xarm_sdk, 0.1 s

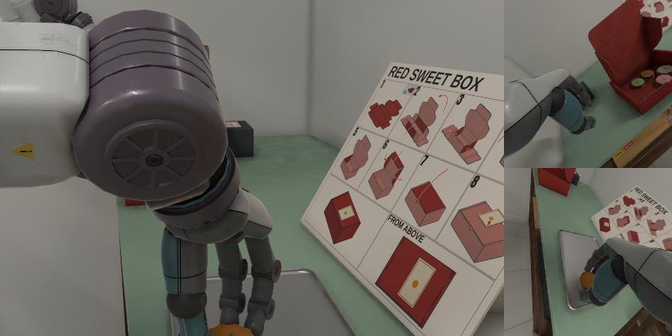R 697 -501 57, 2 1 -100, 64 77 2, 45, tips 21 25 153, 30 89 154, 6 92 155. L 649 409 173, 16 -3 -99, -96 22 -17, 24, tips 21 -36 153, 30 -80 154, 5 -80 154. Base. Camera 616 -917 318, 25 94 -25, 97 -25 0
right.set_servo_cartesian([697.4, -500.9, 56.6, 178.6, 0.3, 140.5])
right.set_gripper_position(323)
right.move_thumb(21.3, 25.1, 153.0)
right.move_index(30.0, 89.5, 154.1)
right.move_middle(5.5, 91.9, 154.5)
left.set_servo_cartesian([649.5, 408.8, 173.1, -170.5, 0.1, -102.6])
left.set_gripper_position(172)
left.move_thumb(21.0, -35.6, 153.0)
left.move_index(29.7, -79.9, 154.1)
left.move_middle(5.3, -80.3, 153.9)
base.move(0.0, 0.0, 0.0)

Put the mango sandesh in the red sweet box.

right.set_servo_cartesian([690.9, -477.2, 78.2, 178.6, 0.3, 141.5])
right.set_gripper_position(217)
right.move_thumb(21.5, 31.9, 152.1)
right.move_index(29.9, 86.0, 153.5)
right.move_middle(5.7, 89.8, 153.4)
left.set_servo_cartesian([649.0, 409.0, 172.8, -170.5, 0.1, -102.6])
left.move_thumb(21.2, -35.5, 153.0)
left.move_index(29.8, -79.1, 154.1)
left.move_middle(5.4, -80.4, 153.9)
base.move(-0.1, 0.1, 0.0)
